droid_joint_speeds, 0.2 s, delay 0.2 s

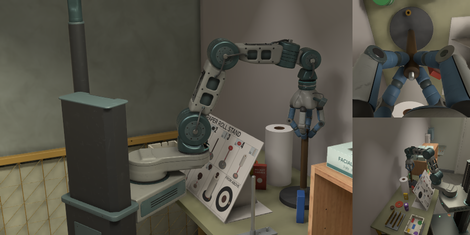R joints 42 6 15 88 0 77 -150, 448 -398 255, 0 0 -100, -21 98 0, 17, tips 0 -17 156, 18 0 157, 0 18 157, -18 0 157. Torso joints 589. Base. Camera -1121 -1092 808, 75 60 -28, 62 -78 -3

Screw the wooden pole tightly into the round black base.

[0.00, 0.00, 0.01, -0.02, 0.00, 0.01, 0.00, 0.99, 0.000, 0.000, 0.000, 0.000, 0.000, 0.000, 0.000, 0.000, 0.000, 0.000, 0.000, 0.000, 0.000, 0.000, 0.000, 0.00]
